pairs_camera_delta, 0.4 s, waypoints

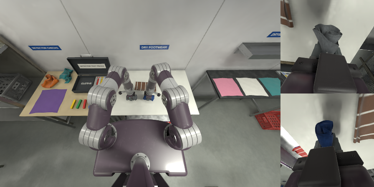R 81 46 963, -2 45 89, 12 -89 45, 30. L -93 46 965, 1 46 89, -7 88 -46, 37. Base. Head 0 60. Camera 1783, 0 -50 -87

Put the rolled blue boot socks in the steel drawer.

R: position x=+0 y=+3 z=-2 rotation rx=+0.0 ry=-0.1 rz=-0.2 grip=-1 | L: position x=+2 y=+3 z=-2 rotation rx=+0.0 ry=-0.1 rz=-0.1 grip=-1 | base forward=+0 left=+1 turn_left=+0.0 | head pan=+0.2 tilt=+0.0
